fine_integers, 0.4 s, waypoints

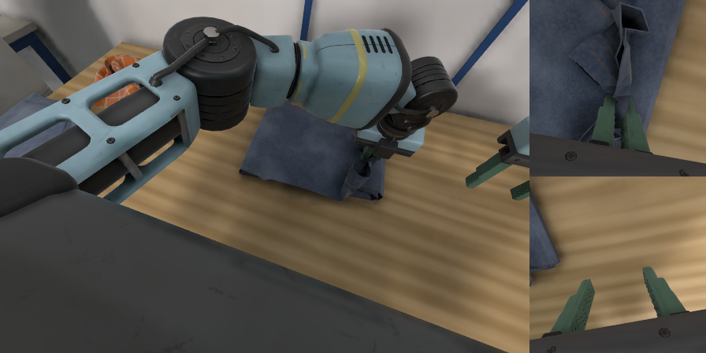R 492 -283 952, 0 0 -100, 1 -100 0, 59. L 565 -102 854, 13 0 -99, 0 -100 0, 9. Base. Head 20 58. Camera 187 23 1274, 50 18 -85, 34 -94 0
49200,-28272,95205,31405,159,23,5945,56475,-10229,85449,-31347,-13,-2060,861,0,0,0,3490,10123

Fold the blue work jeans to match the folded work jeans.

49174,-28291,95228,31408,158,24,5945,56516,-10661,85476,-31437,-19,-2118,4860,-8,11,1,3469,10099
